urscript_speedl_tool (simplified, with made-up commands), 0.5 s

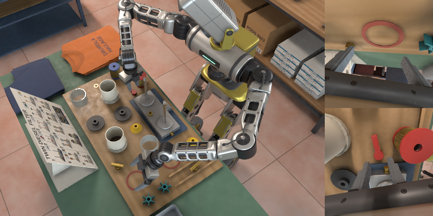R -174 1184 951, 0 100 0, 74 0 68, 36. L -140 1198 479, -62 77 -15, 23 0 -97, 101. Base. Camera 1262, -2 82 57, 100 2 0

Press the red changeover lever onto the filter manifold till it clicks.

right: speedl(in_tool([0.000, 0.000, 0.027, 0.00, 0.00, 0.00]), a=5)
right: rq_move(171)
left: speedl(in_tool([0.001, 0.000, 0.002, 0.00, 0.00, 0.00]), a=5)
left: rq_move(21)
set_base([0.000, 0.000, 0.000])
